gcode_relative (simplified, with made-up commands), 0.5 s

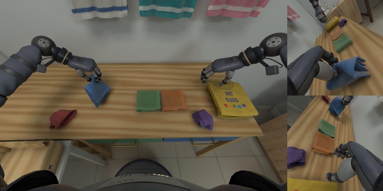R 494 -323 942, 0 0 -100, 24 97 0, 60, tips 15 9 124, 21 84 125, 4 84 125, -13 85 122, -28 87 110. L 517 239 927, -1 -17 -99, -1 99 -17, 6, tips 17 -34 124, 23 -56 125, 5 -55 126, -13 -49 122, -28 -50 109. Base. Head 0 54. Camera 123 0 1354, 58 0 -81, 0 -100 0

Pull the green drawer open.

T1 G91 G1 X0.0 Y0.0 Z0.0 A0.0 B0.0 C0.0 S60.0
T2 G91 G1 X7.9 Y8.1 Z30.8 A0.0 B-0.4 C0.6 S0.3
